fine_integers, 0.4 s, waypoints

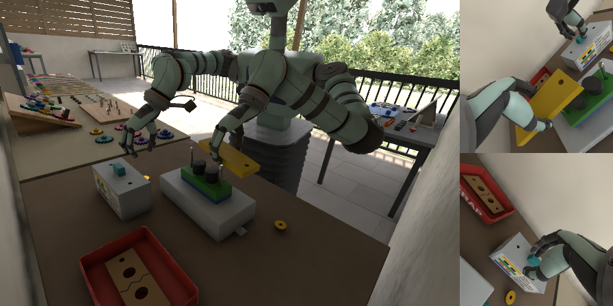R 668 -49 934, -3 -12 -99, 99 -14 -2, 29, tips 13 19 104, 20 60 105, 6 60 105. L 588 160 968, 0 0 -100, -99 16 0, 49, tips 12 -9 104, 20 -70 105, 6 -71 106. Base. Camera 947 408 1185, -74 -50 -44, -59 81 7
66765,-4857,93393,23154,20180,-1584,2856,1276,1899,10422,2046,6026,10517,560,6004,10506,58821,16002,96753,-20317,23947,-50,4889,1210,-876,10448,1988,-6990,10524,550,-7059,10558,0,0,0

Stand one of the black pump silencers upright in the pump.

70856,-9795,91593,23843,20440,-8,2954,1280,1838,10413,2074,6067,10535,559,6085,10521,57722,9017,96753,-20490,23831,-91,3429,1259,-2564,10256,1926,-6139,10511,561,-6198,10384,0,-9,2
